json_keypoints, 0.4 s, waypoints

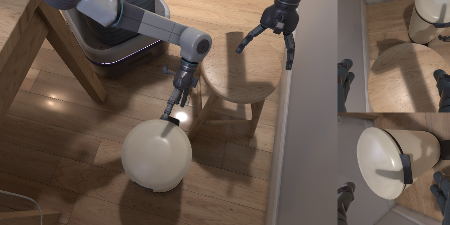R 671 -59 421, 41 -56 -72, -35 63 -69, 126, tips 0 -73 146, 12 72 147, -12 69 147. L 718 223 591, 33 -29 -90, -81 -58 -10, 126, tips 0 75 145, 12 -74 147, -12 -74 147. Camera 924 -228 1217, -29 17 -94, 51 86 0
{"right": {"points": [622.5, 9.3, 507.4, 696.6, -104.6, 471.9, 646.1, -12.4, 370.7], "thumb": [0.0, -72.8, 145.8], "index": [11.5, 71.5, 146.7], "middle": [-11.5, 68.9, 147.2]}, "left": {"points": [679.4, 257.9, 698.6, 659.4, 180.4, 583.2, 777.5, 265.2, 598.3], "thumb": [0.0, 75.0, 145.5], "index": [11.5, -74.2, 146.9], "middle": [-11.5, -73.6, 146.7]}}

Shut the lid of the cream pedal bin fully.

{"right": {"points": [642.6, 31.7, 596.8, 715.5, -82.8, 560.9, 664.7, 9.7, 459.8], "thumb": [0.0, -75.6, 145.6], "index": [11.5, 74.0, 146.8], "middle": [-11.5, 73.5, 146.9]}, "left": {"points": [679.3, 257.9, 698.8, 659.3, 180.4, 583.3, 777.4, 265.1, 598.4], "thumb": [0.0, 74.8, 145.6], "index": [11.5, -74.1, 146.9], "middle": [-11.5, -73.9, 146.9]}}
